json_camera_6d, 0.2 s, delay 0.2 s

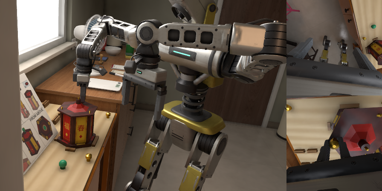R -266 11 1208, -12 93 35, 11 36 -93, 23. L -7 34 764, -12 93 35, -74 -32 59, 110. Base. Camera 1373, 12 -93 -35
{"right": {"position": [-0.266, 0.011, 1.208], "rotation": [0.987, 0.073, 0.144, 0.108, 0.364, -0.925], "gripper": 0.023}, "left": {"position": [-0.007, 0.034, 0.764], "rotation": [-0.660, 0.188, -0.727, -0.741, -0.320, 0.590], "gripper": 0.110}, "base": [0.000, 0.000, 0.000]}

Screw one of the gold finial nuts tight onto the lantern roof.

{"right": {"position": [-0.266, 0.011, 1.208], "rotation": [0.909, 0.245, -0.337, -0.399, 0.278, -0.874], "gripper": 0.000}, "left": {"position": [-0.007, 0.034, 0.764], "rotation": [-0.660, 0.189, -0.727, -0.741, -0.320, 0.590], "gripper": 0.110}, "base": [0.000, 0.000, 0.000]}
